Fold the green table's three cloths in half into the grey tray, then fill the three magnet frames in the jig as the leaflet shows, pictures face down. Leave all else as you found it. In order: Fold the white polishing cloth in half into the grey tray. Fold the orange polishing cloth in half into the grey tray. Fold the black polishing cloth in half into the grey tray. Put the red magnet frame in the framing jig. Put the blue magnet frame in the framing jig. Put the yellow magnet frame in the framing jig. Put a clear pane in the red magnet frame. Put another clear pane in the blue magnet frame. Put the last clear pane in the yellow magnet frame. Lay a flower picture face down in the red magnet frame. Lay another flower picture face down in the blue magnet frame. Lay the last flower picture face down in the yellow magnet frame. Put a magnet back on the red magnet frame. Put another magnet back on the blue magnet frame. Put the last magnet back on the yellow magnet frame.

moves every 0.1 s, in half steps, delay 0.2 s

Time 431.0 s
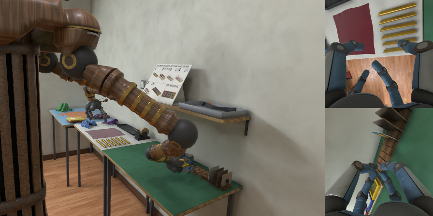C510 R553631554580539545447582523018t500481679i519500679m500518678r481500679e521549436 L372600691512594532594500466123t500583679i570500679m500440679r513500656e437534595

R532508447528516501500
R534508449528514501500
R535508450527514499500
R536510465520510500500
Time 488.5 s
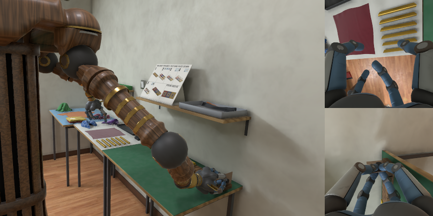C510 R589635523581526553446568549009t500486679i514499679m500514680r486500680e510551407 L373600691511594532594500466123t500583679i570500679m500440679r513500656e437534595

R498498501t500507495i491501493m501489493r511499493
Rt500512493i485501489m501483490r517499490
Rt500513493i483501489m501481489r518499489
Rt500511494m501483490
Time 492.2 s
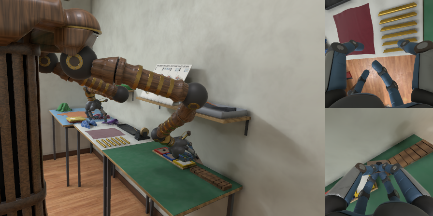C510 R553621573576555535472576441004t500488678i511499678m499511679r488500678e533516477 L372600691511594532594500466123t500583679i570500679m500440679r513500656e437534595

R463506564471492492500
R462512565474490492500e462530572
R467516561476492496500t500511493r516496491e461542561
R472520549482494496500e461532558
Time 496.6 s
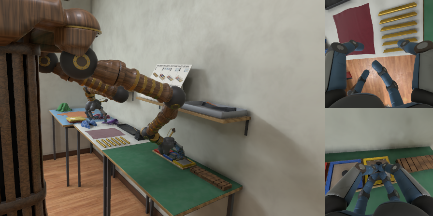C510 R540633599578558524494546411004t500488678i511499678m499511678r488500678e517526508 L372601691512594532594500466123t500583679i570500679m500440679r513500656e437534595

hold
Rt500512493r516494491
hold
hold
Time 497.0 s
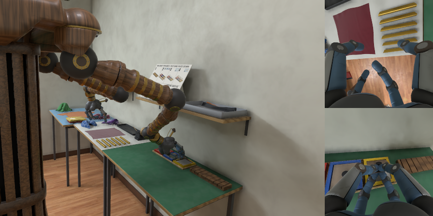C510 R541633600578558524494546411004t500488678i511499678m499511678r488500678e517527507 L372600691512594532594500466123t500583679i570500679m500440679r513500656e437534595

Rt500506496i491501495m502492495r508497495
R502500496t500500499i499500500m500499500r500500499
Rt500499500i501500500m500501500r499500500
R502498496t500499500i502500500m500502500r499500500
R502498496t500498500i502501500m501502500r499500500
R499498496i503501499m501502499r498500499
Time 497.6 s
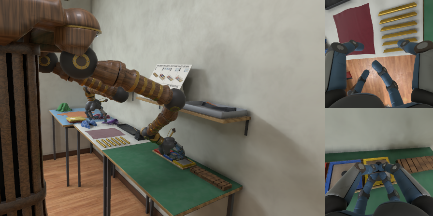C510 R541633599578558524494546411007t500486678i513498679m499513679r486500679e518527506 L372600691512594532594500466123t500583679i570500679m500440679r513500656e437534595

R495496494t500496499i504501499m501504499r496499499
R494494492t500497500i503500500m500503500
R494492492t500499500r498500500
R492492493
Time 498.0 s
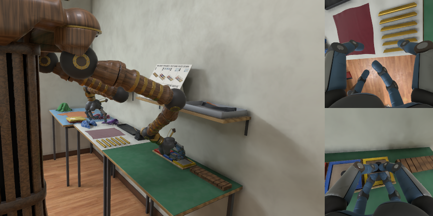C510 R541633599578558524494546411012t500484678i515499678m500515678r485500678e518527506 L372601691512594532594500466123t500583679i570500679m500440679r513500656e437534595

R492494493
R492496493
R492498493
R492500493
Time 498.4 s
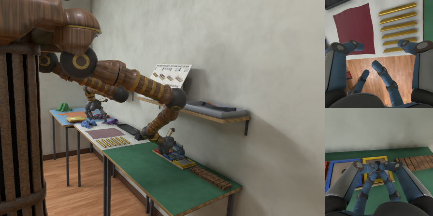C510 R539631597578558524494546411015t500483678i517499678m499517679r482500678e519526505 L372600691512594532594500466123t500583679i570500679m500440679r513500656e437534595

R494504492
R495506494
R496508495
R495508496
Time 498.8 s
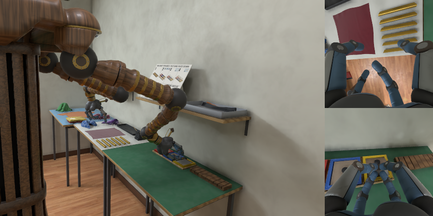C510 R538632596578558524494546411015t500483678i517499678m499517679r482500678e518527505 L372600691512594532594500466123t500583679i570500679m500440679r513500656e437534595

R496508495
R496508495
R496508495
R496508495
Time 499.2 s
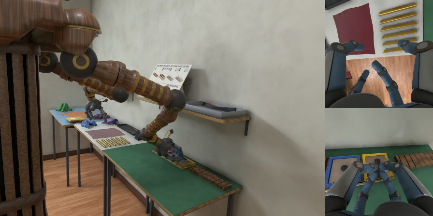C510 R537634596578558524494546411015t500483678i517499678m499517679r482500678e518528505 L372601691512594532594500466123t500583679i570500679m500440679r513500656e437534595

R496506495
R494504495
R492502493
R491500492
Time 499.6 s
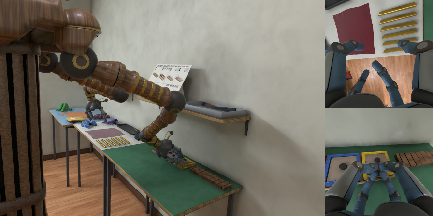C510 R536636595578558524494546411015t500483678i517499678m499517679r482500678e517529505 L372600691512594532594500466123t500583679i570500679m500440679r513500656e437534595

R493498491
R494496492
R495496496i501501500m500501500r499500501
R496498498t500499501
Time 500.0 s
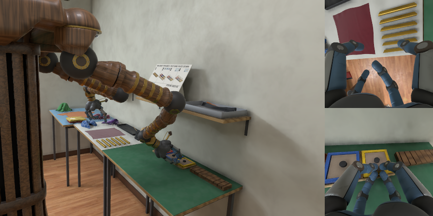C510 R535636594578558524494546411015t500483678i517499678m499517679r482500678e517530505 L372600691512594532594500466123t500583679i570500679m500440679r513500656e437534595

R498498497
hold
hold
hold
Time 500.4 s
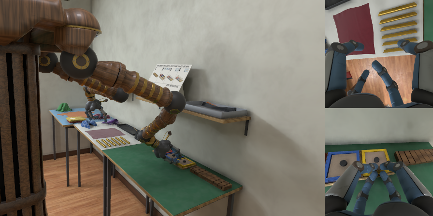C510 R534636594578558524494546411017t500482679i518500678m499518679r481500679e517530505 L372600691512594532594500466123t500583679i570500679m500440679r513500656e437534595

R496492495t500494500i506500501m501506500r495500500 Lt500492500i494500500r458500520
R494484492t500489500i511500501m501511500r489500500 Lt500486500i490500500r427500523
R490476487t500484500i516500500m500516500r484500500 Lt500487500i495500500r434500518
R490468480t500483500i518500500m500518500r482500500 Lt500489499i495500500
R486462473t500483500i519500500m500519500r481500500 Lt500494500i499500500m500501500r486500500
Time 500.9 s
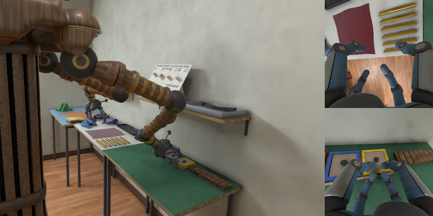C510 R533634593578558525494546411032t500474679i525500679m500525678r475500679e518529504 L372601691512594532594500466112t500572679i563500679m500440679r466500677e437534595

R486460465t500483500i519500500m500519500r481500500 Lt500497499i492500499m500508498r504500498
R488462461t500482500i519500500m500519500r481500500 Lt500498500i498500500m500500499r499500500
R490462457t500486500i515500500m500515500r485500500 Lt500495500m500498500
R488466456 Lm500496501
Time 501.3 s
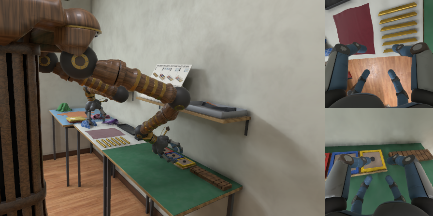C510 R530625585578558525494546412082t500449679i550500679m500550678r450500679e523523499 L372600691512594532594500466100t500564678i558500678m500444678r445500678e437534595

R490466455 Lt500497500i495500500m500504500r504500500
R489468453 Lt500499500i501500500m500499500r499500500
R490470452 Li501500500m500499500
R492472451
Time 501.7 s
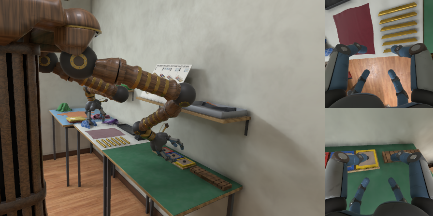C510 R527618576577558525494546411099t500441679i559500679m500559678r441500679e528518492 L372600691512594532594500466097t500560679i557500679m500443679r443500679e437534595

R492472451
R492472451
R492474451
R494474449
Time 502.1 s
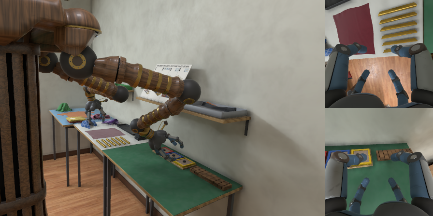C510 R525612565577558525494546412099t500441679i559500679m500559678r441500679e532513485 L372600691512594532594500466099t500560679i559500679m500441679r441500679e437534595

R492474451
R494474449
R492476448
R492476448
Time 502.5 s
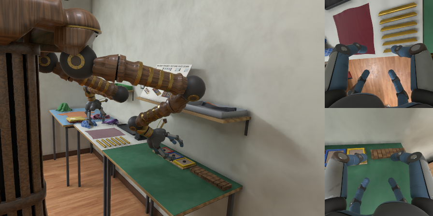C510 R524606554577558525494546412099t500441679i559500679m500559678r441500679e534509478 L372600691512594532594500466099t500560679i559500679m500441679r441500679e437534595

R494476449
R492476451
R492476451
R493478455
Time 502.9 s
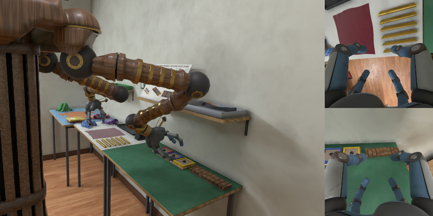C510 R523602544577558525494546412099t500441679i559500679m500559678r441500679e536506472 L372600691512594532594500466099t500560679i559500679m500441679r441500679e437534595

R493484462
R496488472
R498490481
hold
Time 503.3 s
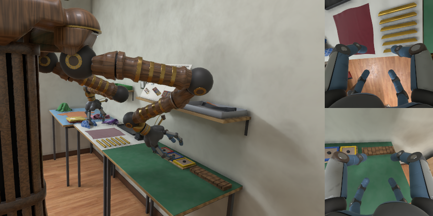C510 R522597535577558525494546412099t500441679i559500679m500559678r441500679e538502465 L372600691512594532594500466099t500560679i559500679m500441679r441500679e437534595

R498498497
hold
hold
hold
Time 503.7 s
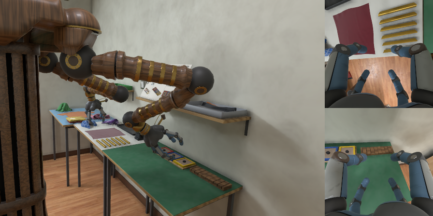C510 R521597534578558525494546411099t500441679i559500679m500559678r441500679e538501464 L372600691511594532594500466099t500560679i559500679m500441679r441500679e437534595

hold
hold
hold
hold
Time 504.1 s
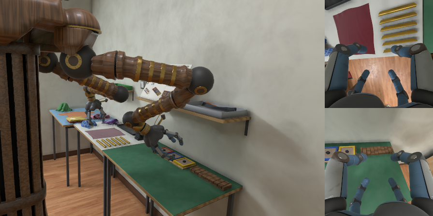C510 R521597534578558524494546411099t500441679i559500679m500559678r441500679e538501465 L372600691511594532594500466099t500560679i559500679m500441679r441500679e437534595

hold
hold
hold
hold
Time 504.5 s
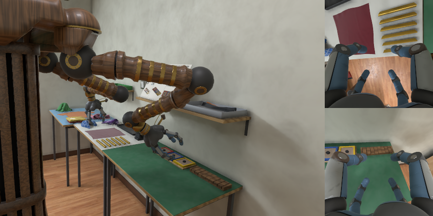C510 R521597534578558524494546411099t500441679i559500679m500559678r441500679e538501465 L372600691511594532594500466099t500560679i559500679m500441679r441500679e437534595

done
